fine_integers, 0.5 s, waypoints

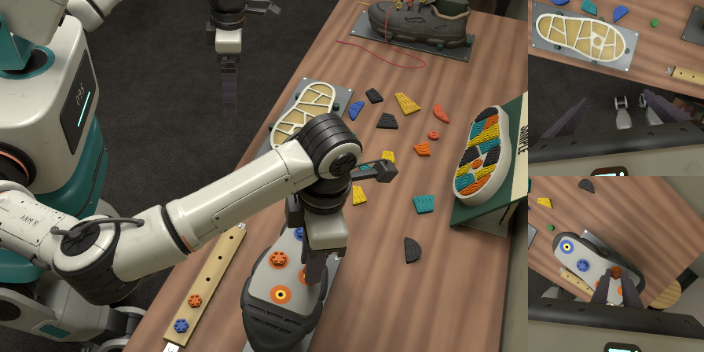R 555 -320 208, 0 0 -100, 10 -100 0, 24. L 418 137 185, 0 0 -100, 0 -100 0, 128. Base. Camera 463 -767 897, 2 68 -74, 100 -1 2
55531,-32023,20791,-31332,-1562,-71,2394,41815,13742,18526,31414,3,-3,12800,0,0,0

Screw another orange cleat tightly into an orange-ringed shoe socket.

55410,-32020,19668,-31403,-1572,3,1550,41817,13740,18536,31414,4,-1,12800,8,21,5
